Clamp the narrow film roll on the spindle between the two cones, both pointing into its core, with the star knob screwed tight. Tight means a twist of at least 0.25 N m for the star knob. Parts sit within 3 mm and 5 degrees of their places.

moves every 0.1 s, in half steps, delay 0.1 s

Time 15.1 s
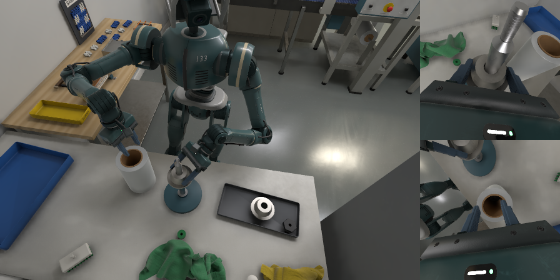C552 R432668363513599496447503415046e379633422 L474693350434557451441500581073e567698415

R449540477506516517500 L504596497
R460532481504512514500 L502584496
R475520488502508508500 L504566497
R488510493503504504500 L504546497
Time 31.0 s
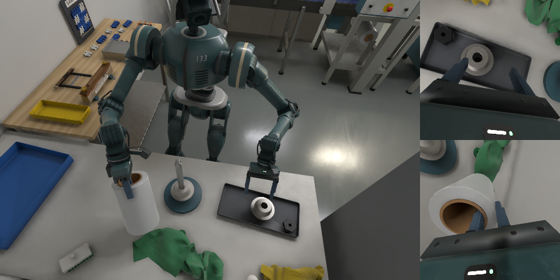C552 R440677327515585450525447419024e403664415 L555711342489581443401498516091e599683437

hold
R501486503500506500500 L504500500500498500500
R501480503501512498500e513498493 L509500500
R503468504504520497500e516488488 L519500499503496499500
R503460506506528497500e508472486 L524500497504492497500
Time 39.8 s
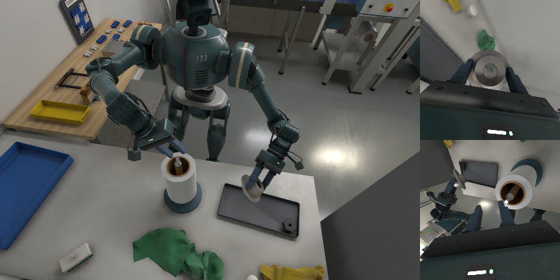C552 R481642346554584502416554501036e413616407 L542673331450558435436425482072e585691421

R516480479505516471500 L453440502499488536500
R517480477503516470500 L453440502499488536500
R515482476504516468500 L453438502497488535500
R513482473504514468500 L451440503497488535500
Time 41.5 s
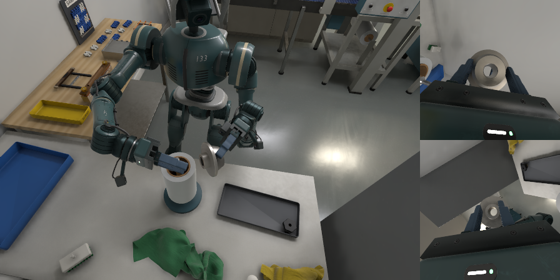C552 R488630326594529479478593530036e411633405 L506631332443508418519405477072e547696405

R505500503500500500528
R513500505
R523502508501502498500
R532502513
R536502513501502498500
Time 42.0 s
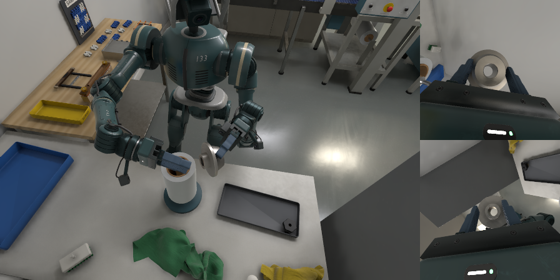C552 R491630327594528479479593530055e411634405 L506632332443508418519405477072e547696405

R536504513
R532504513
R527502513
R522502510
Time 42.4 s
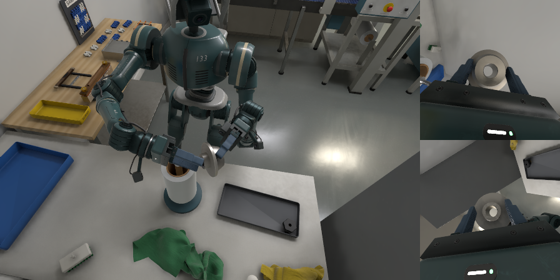C552 R499631329594528478480593531064e412635405 L506632332443508418519405477072e547696405

R513502505
R505500503
hold
hold
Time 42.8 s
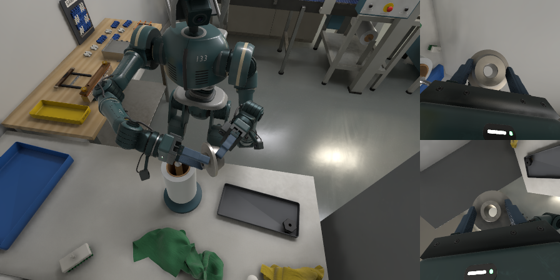C552 R502631331594528478480593531064e412635405 L506632332443508418519405477072e547696405

hold
R500500500500500500460
R500500500500500500460
R500500500500500500460
R500500500500500500460
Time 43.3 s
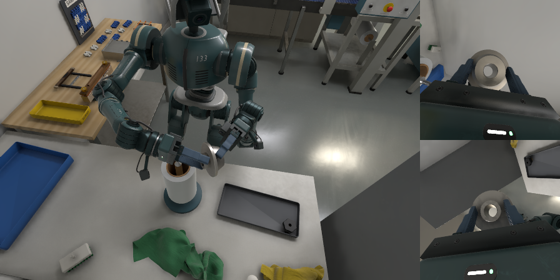C552 R502631331594528478480593531054e412635405 L506632332443508418519405477072e547696405

R500500500500500500460
R500498500500500500490
R500498500498500499490
R500498500498500499490
hold
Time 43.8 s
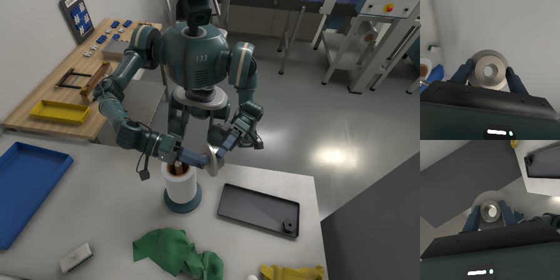C552 R502631331594527478480593531042e412635405 L506631332443508418519404477072e547696405

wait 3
L499500502502500501520
hold
hold
R501498503
hold
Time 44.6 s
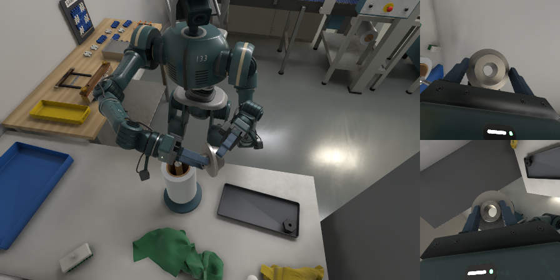C552 R502632331594528478480593530042e412636405 L505631333443508418519405477092e546696405

hold
R494496499 L507500504
R489496496 L520502509
R482496495498500504500 L538508514501500498500
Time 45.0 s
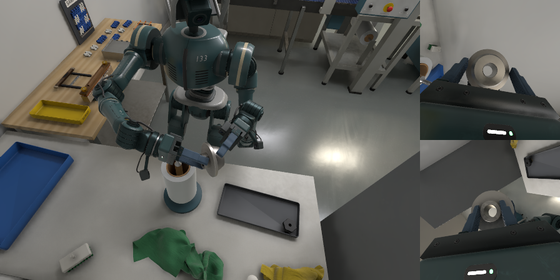C552 R502632331594528478480593530042e412636405 L506631333443508418519405477092e547697405

R476498498493498508500 L558518516503500495500
R475498504488494514500 L568532510508502489500
R483500511484492521500 L570548497517506482500
R487504516480490523500 L569562486521508478500
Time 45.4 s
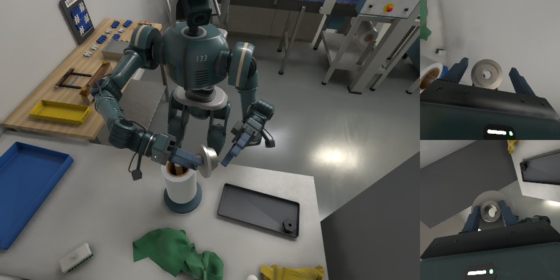C552 R497632330592533479473593525042e410634405 L518636335443513419515405474092e555698409

R489504517479488525500 L569566483522508476500
R489504517479490525500 L565568481522506476500
R488502518479490525500 L565568481524506477500
R486504517480490523500 L564568483525508475500
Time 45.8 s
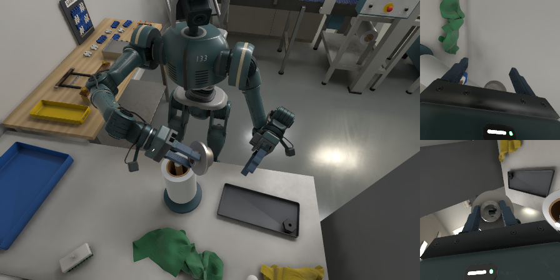C552 R494633334586547479453588508042e408628406 L533650332443536426497409458092e569695411

R486502517480490523500 L562568482523508474500
R489504517479490525500 L560568483523506474500
R487502516479490525500 L561566485523506474500
R487502516481490526500 L561564485522508476500e531474494
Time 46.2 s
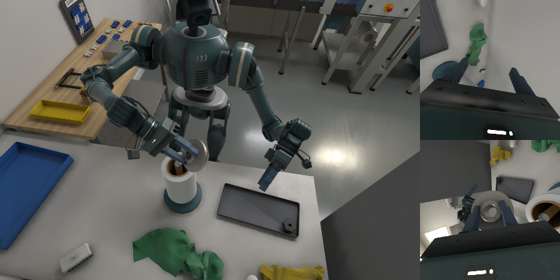C552 R491634337577560477437577490042e405623407 L547665328448559438477421443092e579689412

R486502517481488526500 L559566484524508477500e525474491
R487502516479488525500 L556566485525506475500e525470488
R485502515479490525500 L555564487523506474500e523470487
R487500516479490525500 L552564488522508476500e518470485
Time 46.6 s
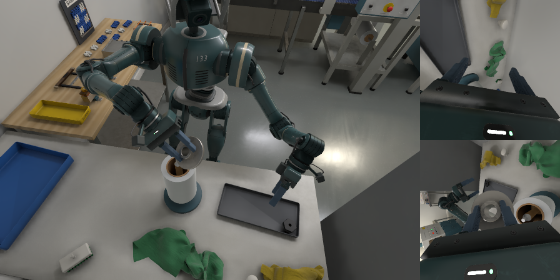C552 R489635341566570473425560473042e404618409 L560680324458578454460439432092e585683410

R487500516479490525500 L552564488522508476500e512470482
R487500516479490525500 L551564487522506476500e507472479
R485502515479490525500 L550564489523506474500e500474475
R485506515479490525500 L547564489523506474500
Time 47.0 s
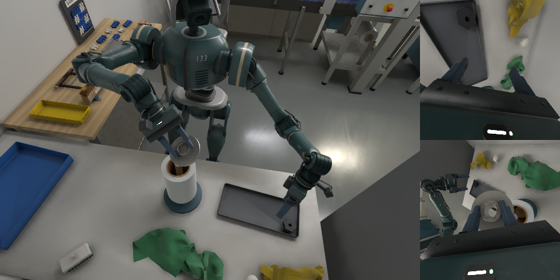C552 R486636344553577465417538459042e401613411 L572695322471591471447460426092e588676406

R482514515481490526500 L547562489522506476500
R481522517482490524500 L545560488521508475500
R480528516481490522500 L542558489520508477500
R482528515485492519500 L534548491518506480500
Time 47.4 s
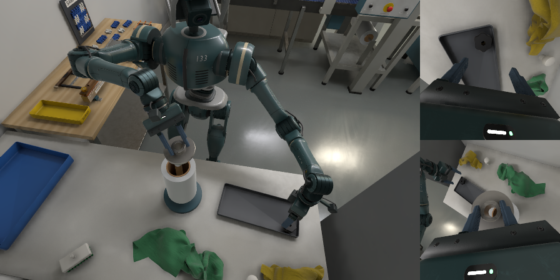C552 R482639347540580456416514448042e399609414 L582709319489599490437485424092e586671399

R487520511491494513500 L525534496512502486500
R493510505493496508500 L513518498507502492500
L504506500
L500500500
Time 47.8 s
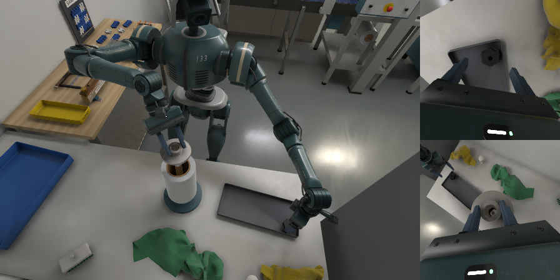C552 R479644350534580451418500443042e396609415 L588717318500600500433500426092e582667393

hold
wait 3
R501496503
hold
hold
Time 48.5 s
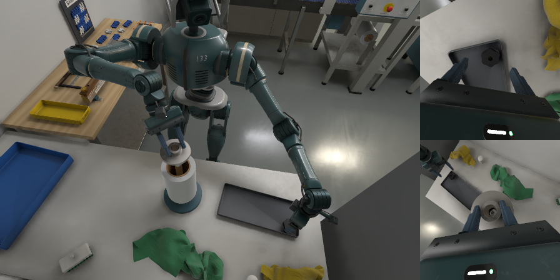C552 R479644350534580451418500443042e396609415 L588717318500600500433500426092e582668393

hold
R500502500501500498500 L500506500500500500474
R501508503 L500512500
R501520503501500498500 L500522500
R501532503501500498500 L501528498
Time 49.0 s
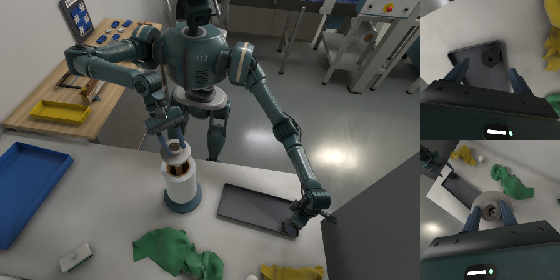C552 R479645350535580451418501443042e396609415 L588718318500600500433500426082e582668393

R502538501 L501534498
R502542501 L500536500
R499544502 L502536501
R497544501 L502532501
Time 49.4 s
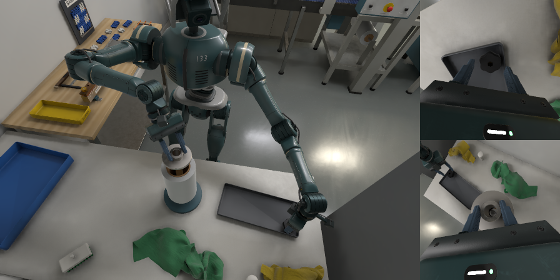C552 R480653350535580452418502443042e395613414 L588725318500600500433500426066e580669393

R500540500 L500524500
R500536500 L498516499
R501532503 L500508500
R500526500e497506501 L500508500
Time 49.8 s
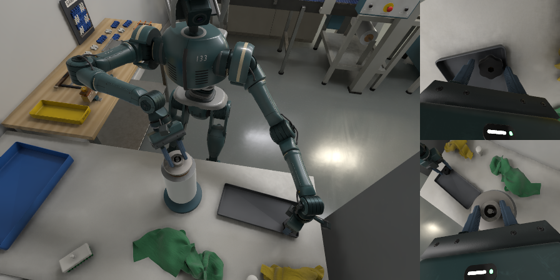C552 R479663350535580452418502443042e394618413 L589730318500600500433500426065e579670393

R500518500
R500510500
hold
hold
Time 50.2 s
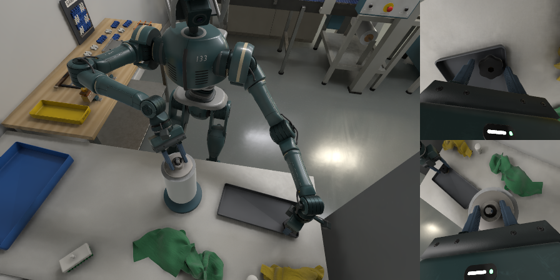C552 R479667350536580451418502443042e394619413 L589730318500600499433499426065e579670393

R500502500502500501522 L499508502503498499460
L499508502503498499460
L501508503503500499460
R502500501500500500500 L503508504503500499460
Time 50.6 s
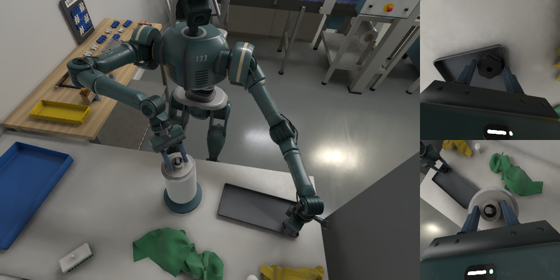C552 R479667350536580452418502443056e394619413 L588730318499600499433499425052e579670392

R503500499 L503508504503500499490
L503508504503500499490
R497492501 L503500504503500499490
R493478508 L503486504
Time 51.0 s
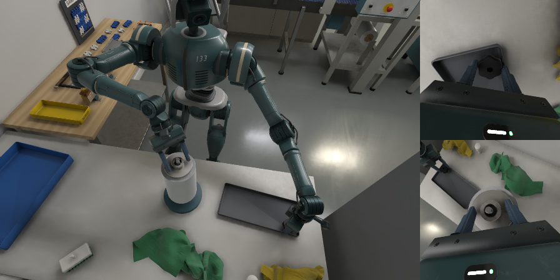C552 R479667350536580451418502443064e394619413 L588730317499600499433499426051e579670392

R486456517 L495458504498498499500
R475436529 L481428506493496501500e521506521
R458438543 L466414509487494502500
R442458552 L449412513483490502500
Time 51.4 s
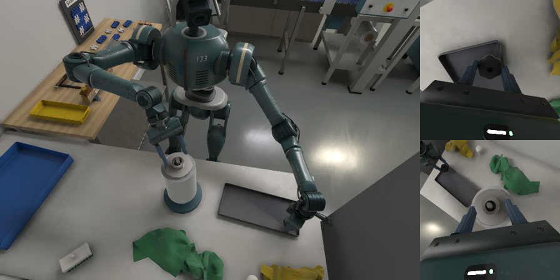C552 R476658354536580451418502443064e390615417 L587722318500600497434498425051e582671395

R428476561 L437414515479488505500e535504533
R419486565 L432414515477488505500e528500527
R416492566 L430416516478488506500e521494516
R414494565 L428418515481488506500e519484506
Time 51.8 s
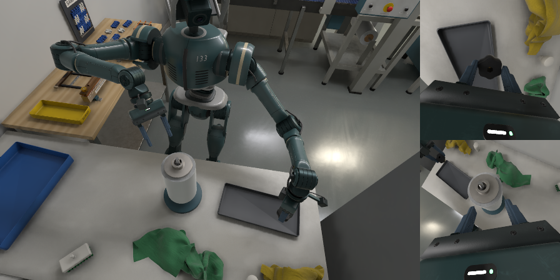C552 R461651367535580451418502443064e375613430 L574703321498598481441484421051e588672402

R424494559 L427422517484488507500e517474498
R439496549 L424424518486488508500e510470490
R459498532 L423426519489488508500e508462482
R481500514 L422430521491488509500e506454476
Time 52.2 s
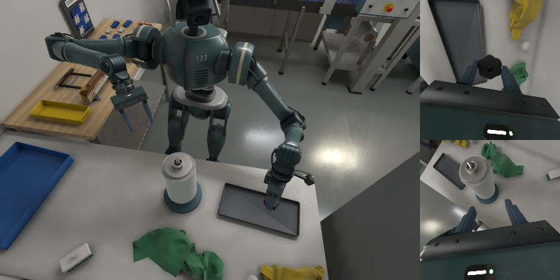C552 R445649380535580451418502443064e362616447 L558685325496595468450471419051e592667402

R494500503 L420432520492488510500e498454471
L419436522497486510500e486454463
L416438524501486510500e477452458
L415442526504486509500e470452456
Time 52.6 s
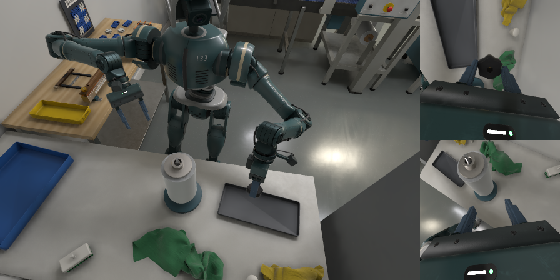C552 R442649381535580451418502443064e361617450 L540670330494593463460464416051e591657395

L414446528508486511500e462446454
L411450529512486511500e453446453
L411454529516486509500e447440455
L407460531520484509500e441438458
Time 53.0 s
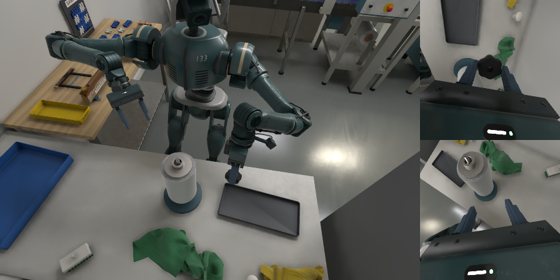C552 R442649381535580451418502443064e361617450 L521658336491594467472466410051e582646385

Re500500500 L407468533523484508500e440436465
Re500502500 L408476534523486504500e440434472
L414486532521486500500e439436478
L416498532521488495500e436440483
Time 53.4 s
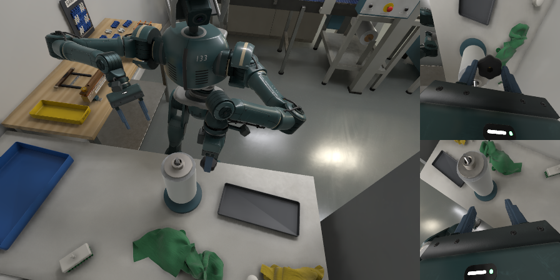C552 R442649381535580451418502443064e361617450 L501651343491598482485480403051e569632377

L422506530520490493500e430446487
L423510528516490491500e431454492
L435508523514492492500e437458498
L455506516510496494500e458468502
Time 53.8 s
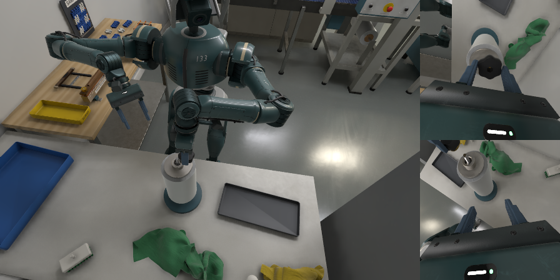C552 R442649381535580451418502443064e361617450 L483651350498600495493495400051e553620374

L476502510505498498500e480480503
Le493490501
hold
L500500500500500500500
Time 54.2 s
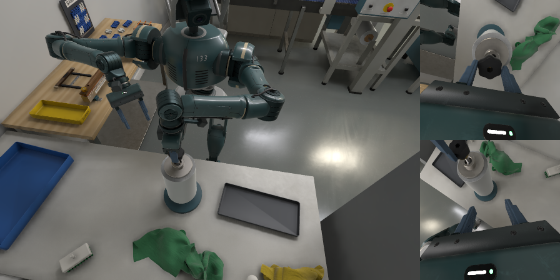C552 R442649381535580451418502443064e361617450 L477652352500600500496500400051e547614374

hold
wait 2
R500502500 L501500498
hold
hold
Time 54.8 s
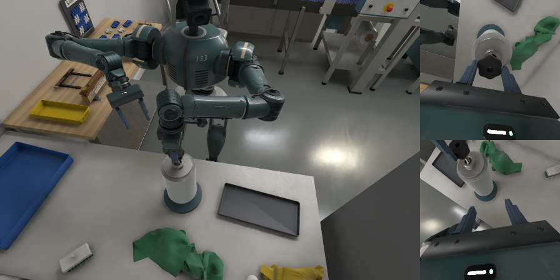C552 R442650381535580451418502443064e361617450 L477652352500600500496500400051e547615374

hold
L499502497
L501504494e501492503
L501510494e503488504
L502516496e504494502
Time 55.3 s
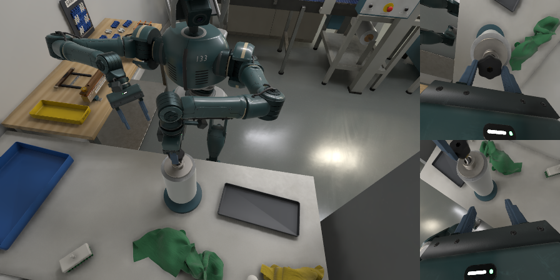C552 R442650381535580451418502443064e361617450 L477653351500600500496500400051e547614374

L501522498e504502500
L501522498
L501516498
L500512500
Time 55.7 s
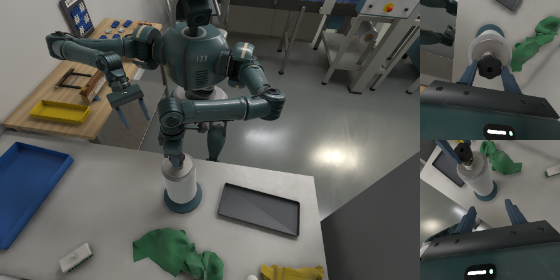C552 R442650381535580451418502443064e361617450 L477658351500600500496500400051e548614374

hold
hold
L501504498500546500500
L501504498500592500500
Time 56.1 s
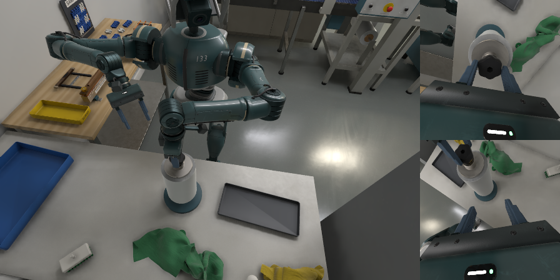C552 R442650382535580451418502443064e361617450 L477658351500600500491500400051e548615374

L501504498500606500500
L501504498500608500500
L501504498499610502500
L501504498499610502500
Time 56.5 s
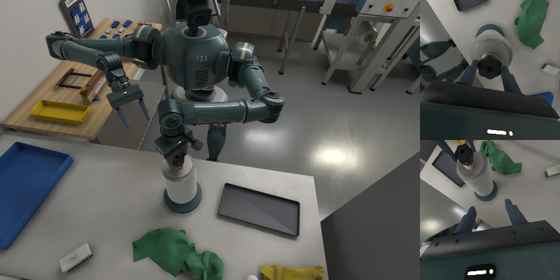C552 R442650381535580451418502443064e361617450 L477658351501600500422501437051e548617374

L501504498499610502500
L501504498499610502500
L503504499499610502500
L503504499499610502500
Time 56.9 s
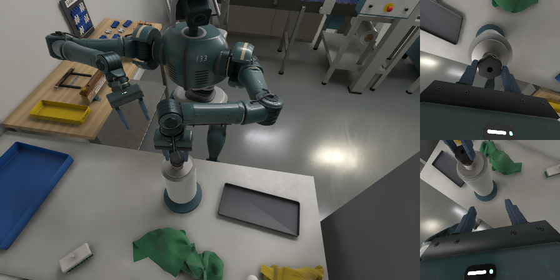C552 R442650381535580451418502443064e361617450 L477658351501600500401501514051e547619373

L503504499499610502500
L504504497499610502500
L504504497501610503500
L504504497501610503500
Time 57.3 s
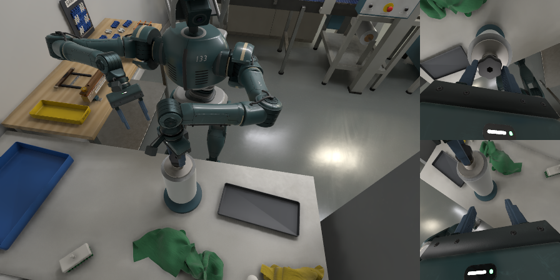C552 R442650382535580451418502443064e361617450 L477658351501600500443501582051e547620373

L504504497501608503500
L505504498501608503500
L505504496502610501500e510490503
L505504496500610500500e507480504
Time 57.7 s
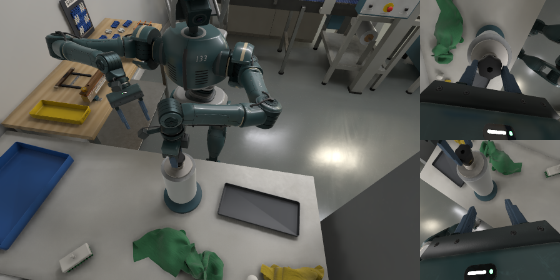C552 R442650382535580451418502443064e361617450 L477658351500600500522500598051e547622373

L505504496500610500500
L505504496500610500500
L505504496500608500500
L505504496500608500500
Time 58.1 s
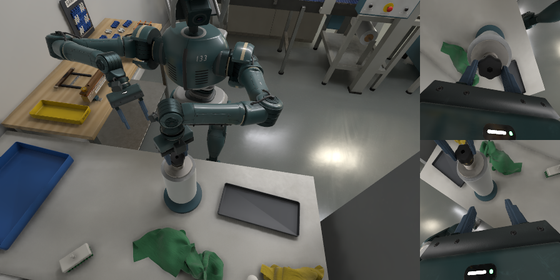C552 R442650382535580451418502443064e361617450 L477659351500600500587500550051e547620373

L503504495500610500500
L503504495499610502500
L503504495499610502500
L503504495499608502500
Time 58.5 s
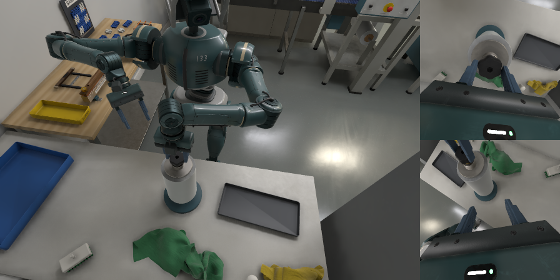C552 R442650382535580451418502443064e361617450 L477659351501600500596499471051e547622373

L503504495499608502500
L503504495499602502500
L501504494499564502500
L501504494499524502500
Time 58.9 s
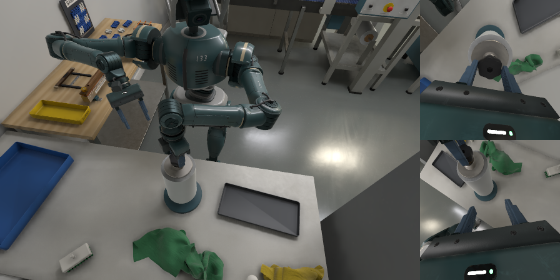C552 R442650382535580451418502443064e361617450 L477659351501600500550500413051e547623373

hold
hold
L500504496499452502512e508492502
L500504496499406502500
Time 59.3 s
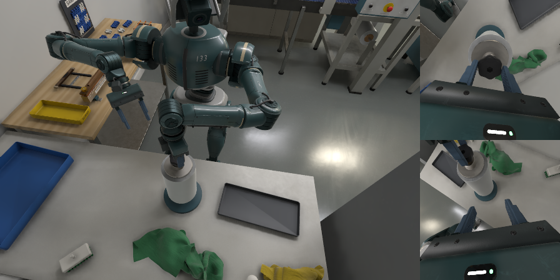C552 R442649382535580451418502443064e361617450 L477659351501600500549500413051e546623373

L501502498500392500500e509476505
L499500502500390500500
L499498502500390500500
L500500500502390501500e505490503
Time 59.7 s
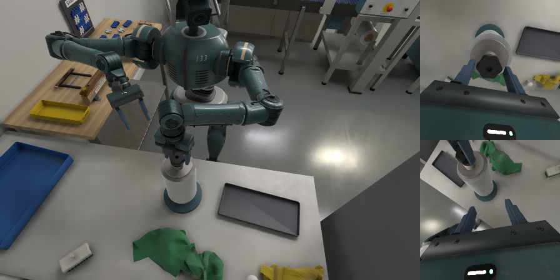C552 R442650381535580451418502443064e361617450 L477659351501600500597499477063e547619373

L500500500502390501500
L500500500500390500500
R500500500 L500500500500390500500
L499500502500390500500
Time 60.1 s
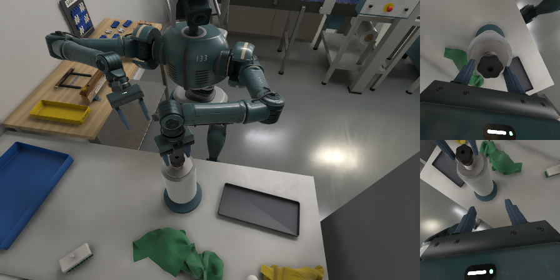C552 R442650381535580451418502443064e361617450 L477659351500600500583500556063e548617374

L499500502500390500500
L500500500501390498500e500486504
L500500500501390498500
L500500500500390500500
